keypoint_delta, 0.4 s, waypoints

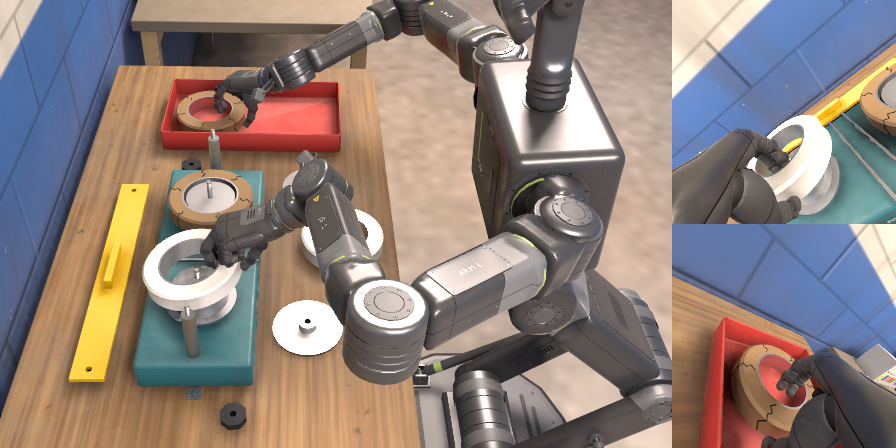R -199 1002 1448, -24 96 13, -84 -27 47, 54, tips 14 9 124, 24 78 125, 7 78 125, -10 40 66, -21 39 60. L -139 895 873, -22 98 -2, 97 22 4, 26, tips 15 -26 124, 23 -67 125, 6 -68 126, -10 -43 56, -22 -42 51. Base. Camera 1851, 2 68 73, 100 -4 0

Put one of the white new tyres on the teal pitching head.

R543452453441493498450470467t501505500i500500500m500500500l500500499 L506523500482496499511501500t503470489i498517494m499518491r500501501l500500500 B500500500
